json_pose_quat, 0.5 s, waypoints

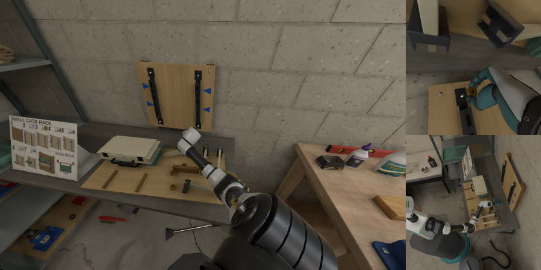R 556 -625 119, 39 -92 -6, 53 28 -80, 21, tips 14 28 124, 22 62 126, 7 65 126, -10 43 56, -22 42 51. Base. Head -51 36. Camera 59 -74 632, 49 -63 -60, -78 -63 2
{"arm": {"position": [0.556, -0.625, 0.119], "rotation": [0.342, 0.088, 0.722, -0.595], "gripper": 0.021, "thumb": [0.014, 0.028, 0.124], "index": [0.022, 0.062, 0.126], "middle": [0.007, 0.065, 0.126], "ring": [-0.010, 0.043, 0.056], "little": [-0.022, 0.042, 0.051]}, "base": [0.000, 0.000, 0.000], "head": [-0.895, 0.620]}

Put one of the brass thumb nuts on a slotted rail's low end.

{"arm": {"position": [0.557, -0.645, 0.120], "rotation": [0.346, 0.010, 0.708, -0.616], "gripper": 0.005, "thumb": [0.019, 0.067, 0.106], "index": [0.020, 0.041, 0.117], "middle": [0.005, 0.045, 0.116], "ring": [-0.010, 0.044, 0.055], "little": [-0.021, 0.042, 0.051]}, "head": [-0.894, 0.620]}
